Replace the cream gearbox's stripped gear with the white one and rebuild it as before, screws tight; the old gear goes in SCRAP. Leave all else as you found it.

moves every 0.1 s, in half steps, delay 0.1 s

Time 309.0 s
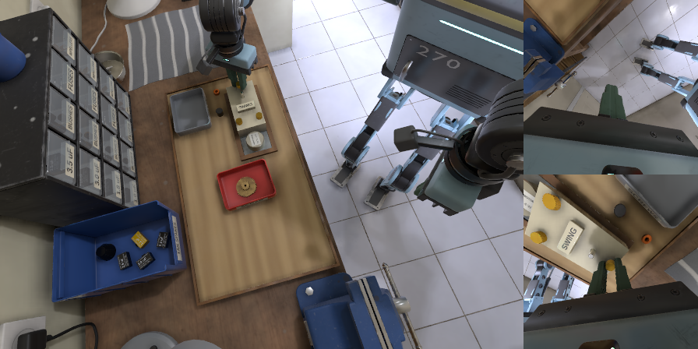C569 R473646371500600500421500561014e487592446 L558614282500600500559500581000e626571246

R500500500500612500496
R500500500500612500500
R497500501498612499500
R499500502498612499500
R499500502498614499500
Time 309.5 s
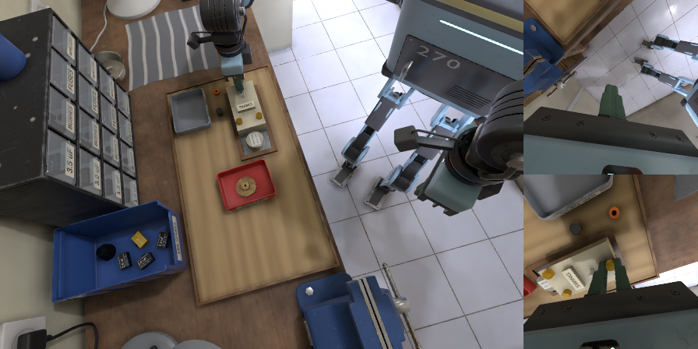C569 R473646370500600500526500597014e487592446 L559614282500600500559500581000e626571246

R499500502498614499500
R499500502498614499500
R499500502501612498500
R499500502501612498500
R499500502498612499500
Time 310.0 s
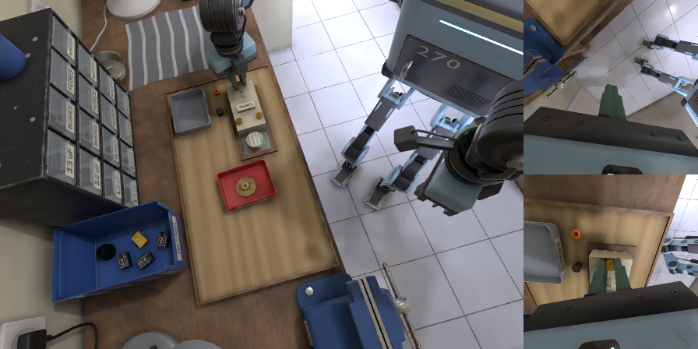C569 R473646370500600500594500534014e487593446 L558614282500600500559500581000e626571246

R501500503498614499500
R501500503500612500500
R501500503501612498500
R501500503501612498500
R501500503501612498500
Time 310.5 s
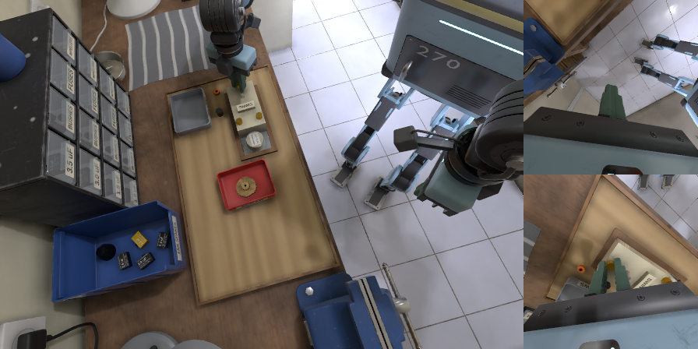C569 R473646370500600500568500426014e487593446 L558614282500600500559500581000e626571246

R501500503499612497500
R501500503499614497500
R502500501501614498500
R502500501500612500500
R502500501498612499500
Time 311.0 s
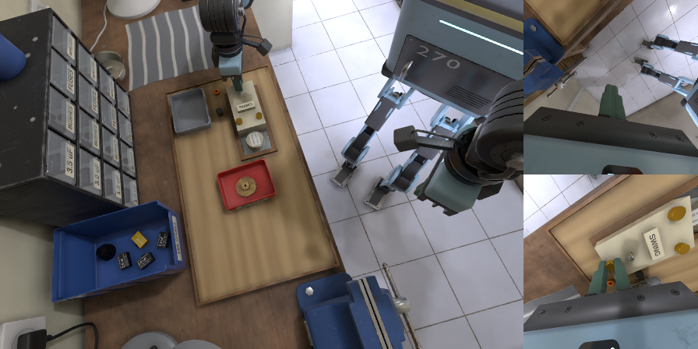C569 R473646370500600500478500403014e487593446 L558614282500600500559500581000e626571246

R502500501498612499500
R502500501499614497500
R502500501499612497500
R500500500498610499500
R500500500500578500500
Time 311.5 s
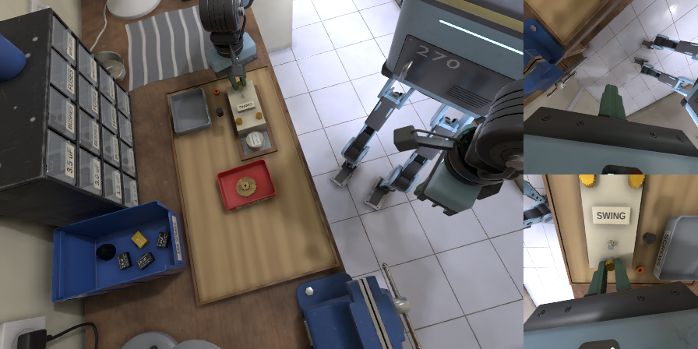C569 R473646371500600500402500479014e487593446 L558614282500600500559500581000e626571246

R500500500500534500500
hold
hold
R500500500500452500510
R500500500500404500507
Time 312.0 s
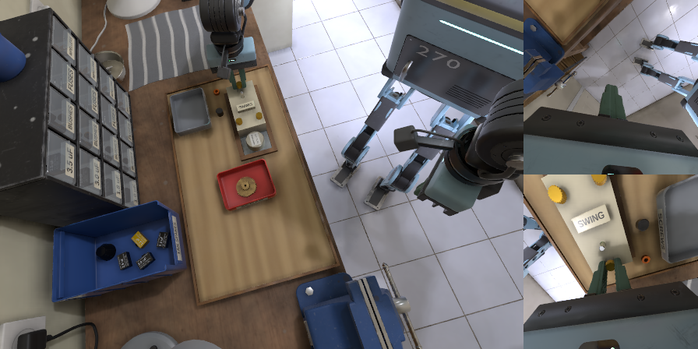C569 R473646371500600500404500473017e487593446 L558614282500600500559500581000e626571246

R500500500500388500500
R500500500501388503500
R500500500501388503500
R500500500500388500500
R500500500500388500500
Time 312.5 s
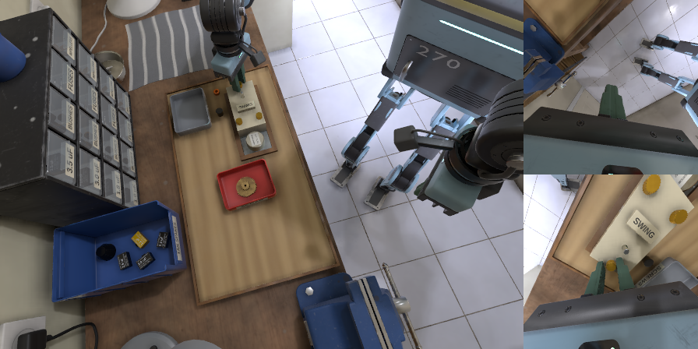C569 R473646371500600500488500401021e487593446 L558614282500600500559500581000e626571246

R500500500501388503500
R500500500501386503500
R500500500502386501500
R500500500500388500500
R500500500500388500500
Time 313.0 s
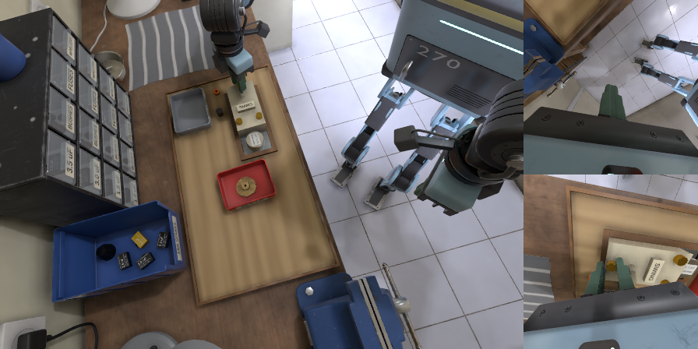C569 R473646371500600500581500442021e487592446 L558614282500600500559500581000e626571246

R500500500502388501500
R501500498502388501500
R500500500500388500500
R500500500500388500500
R500500500499386502500
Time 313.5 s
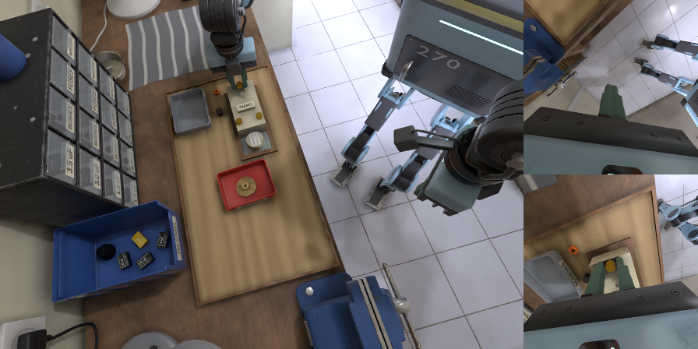C569 R473646370500600500590500543021e487593446 L558614282500600500559500581000e626571246

R500500500499386502500
R500500500502388501500
R500500500502388501500
R500500500502388501500
R500500500500388500500
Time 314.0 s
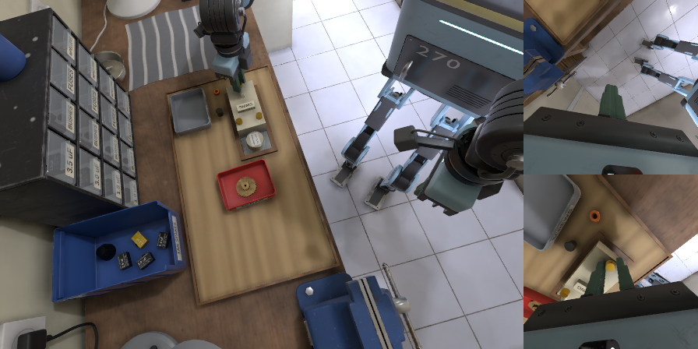C569 R473646371500600500516500599021e487593446 L558614282500600500559500581000e626571246

R500500500500388500500
R499500502501388503500
R500500500501386503500
R500500500502388501500
R500500500500390500500
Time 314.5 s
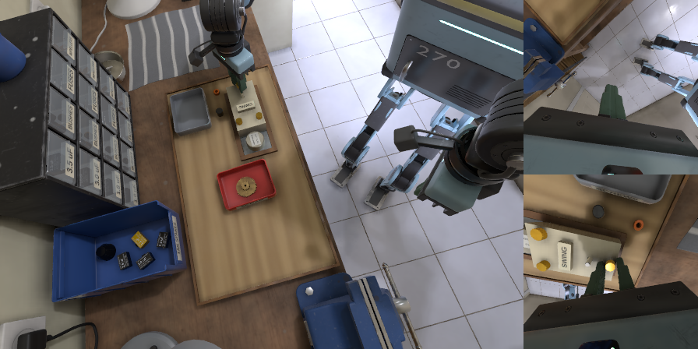C569 R473646371500600500415500553021e487593446 L558614282500600500559500581000e626571246

R500500500500422500500
R500500500500466500500
hold
hold
R500500500500550500490
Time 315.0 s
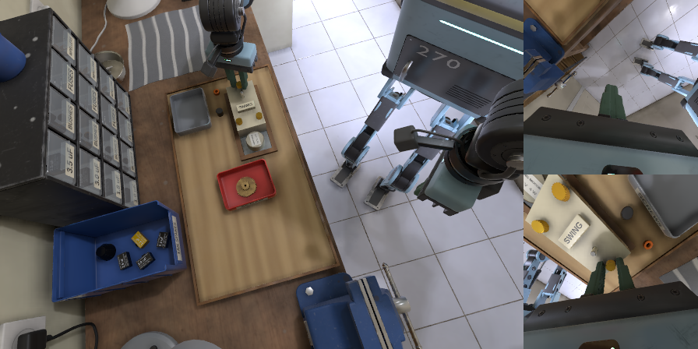C569 R473646371500600500406500534021e487593446 L558614282500600500559500581000e626571246

R500500500500596500500
R500500500500610500500
R500500500498612499500
R500500500499614497500
R499500502499614497496
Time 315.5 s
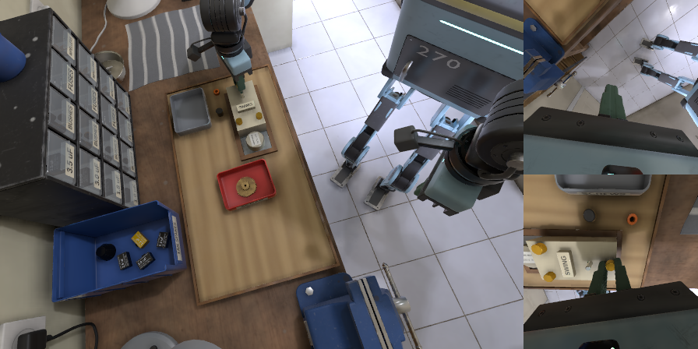C569 R473646370500600500473500596014e487593446 L558614282500600500559500581000e626571246

R499500502500612500500
R499500502500612500500
R499500502498612499500
R499500502498612499500
R499500502500614500500
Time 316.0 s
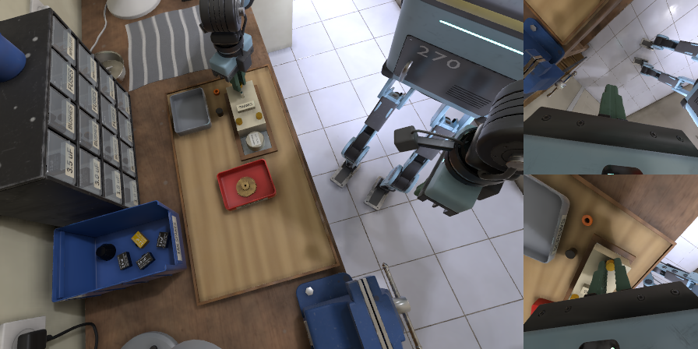C569 R473646370500600500578500562014e487593446 L558614282500600500559500581000e626571246

R499500502501614498500
R499500502499612497500
R501500503500612500500
R501500503500612500500
R501500503501614498500
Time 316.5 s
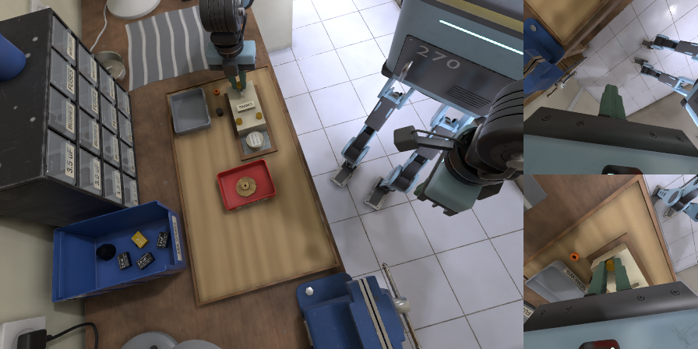C569 R473646370500600500592500461014e487593446 L558614282500600500559500581000e626571246

R501500503499612497500
R501500503499612497500
R501500503501614498500
R502500501501612498500
R502500501500612500500
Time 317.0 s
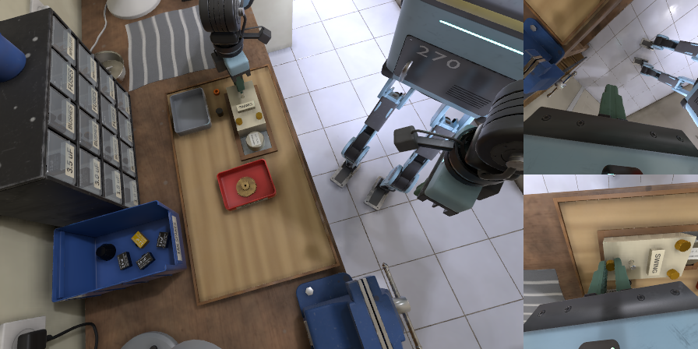C569 R473646370500600500510500400014e487593446 L558614282500600500559500581000e626571246

R502500501498612499500
R502500501499614497500
R502500501499612497500
R502500501498612499500
R502500501498612499500
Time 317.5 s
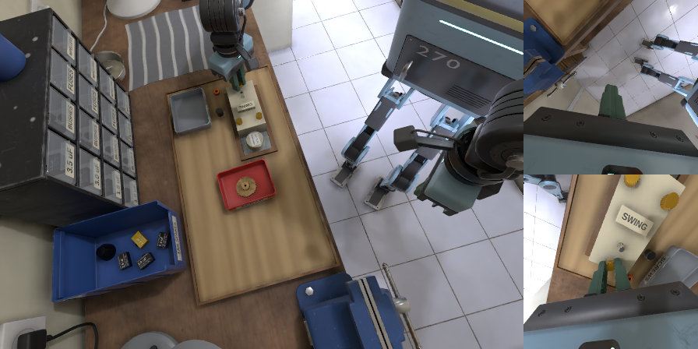C569 R473646371500600500424500435014e487593446 L558614282500600500559500581000e626571246

R500500500498612499500
R500500500498578499500
R500500500500532500500
R500500500500508500500
hold
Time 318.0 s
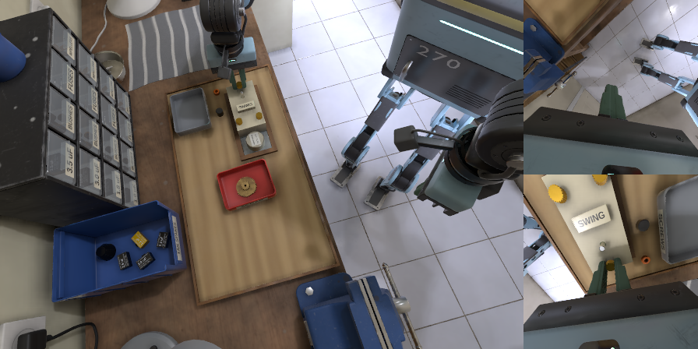C569 R473646371500600500401500487014e487593446 L558614282500600500559500581000e626571246

R500500500500498500510
R500500500500466500508
R500500500500420500500
R500500500502394501500
R500500500502388501500
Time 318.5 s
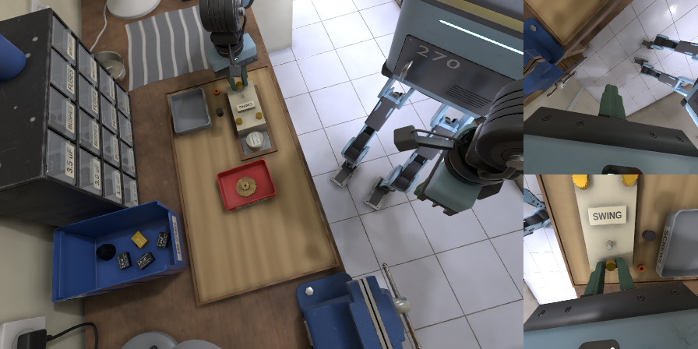C569 R473646371500600500426500432022e487593446 L558614282500600500559500581000e626571246

R500500500500388500500
R500500500500388500500
R500500500501388503500
R500500500501388503500
R500498500500386500500
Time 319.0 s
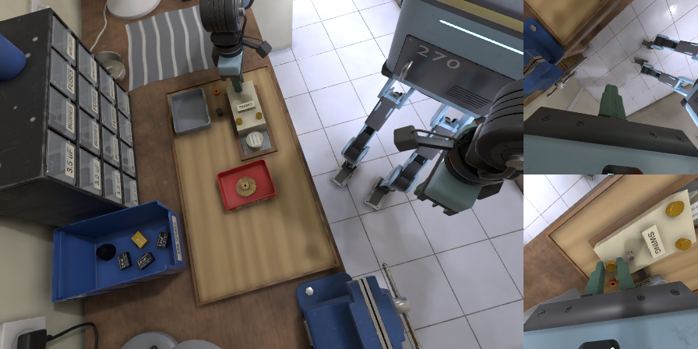C569 R473646371500600500524500403022e487593446 L558614282500600500559500581000e626571246

R500500500500386500500
R500500500501388503500
R500500500501388503500
R500500500500388500500
R500500500500388500500
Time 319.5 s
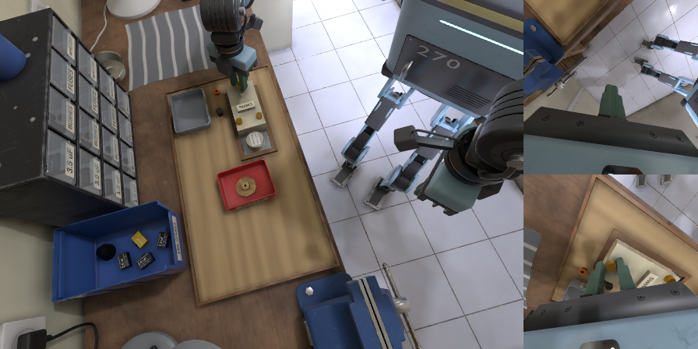C569 R473646371500600500593500464022e487593446 L558614282500600500559500581000e626571246

R500500500502388501500
R500500500502388501500
R500500500500388500500
R500500500500388500500
R500500500499386502500
